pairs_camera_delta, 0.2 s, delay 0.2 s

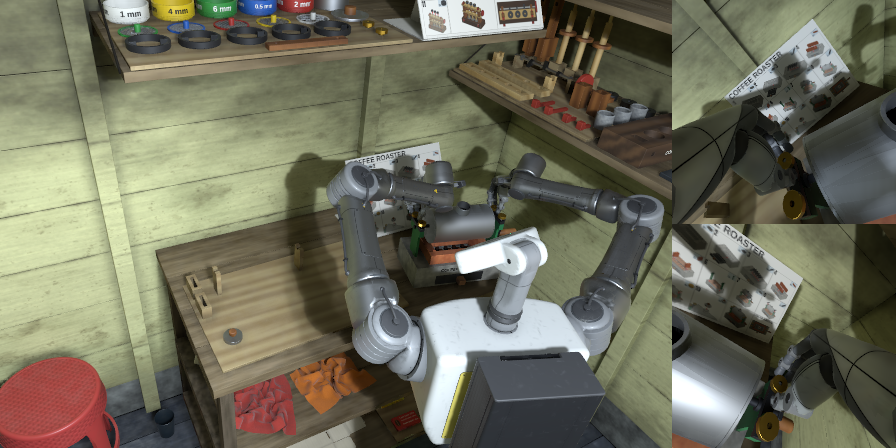R 540 -60 1839, -6 82 57, -17 -57 81, 24, tips 15 29 135, 26 69 136, 7 68 135, -11 46 60. L 265 -36 1773, -6 81 58, 34 56 -75, 24, tips 15 -29 134, 26 -69 135, 7 -70 135, -11 -47 60. Base. Camera 1202, 7 -81 -58

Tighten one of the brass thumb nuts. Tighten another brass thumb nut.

R: position x=+0 y=-1 z=+1 rotation rx=+2.9 ry=-35.1 rz=-24.1 grip=+5 thumb thumb_x=+0 thumb_y=-1 thumb_z=+0 index index_x=+0 index_y=+4 index_z=+0 middle middle_x=+0 middle_y=+4 middle_z=+0 ring ring_x=+0 ring_y=-1 ring_z=+6 | L: position x=-1 y=-1 z=+0 rotation rx=+2.8 ry=-36.0 rz=-24.8 grip=+3 thumb thumb_x=+0 thumb_y=+1 thumb_z=+0 index index_x=+0 index_y=-3 index_z=+0 middle middle_x=+0 middle_y=-2 middle_z=+0 ring ring_x=+0 ring_y=+3 ring_z=+6 | base forward=+0 left=+0 turn_left=+0.0
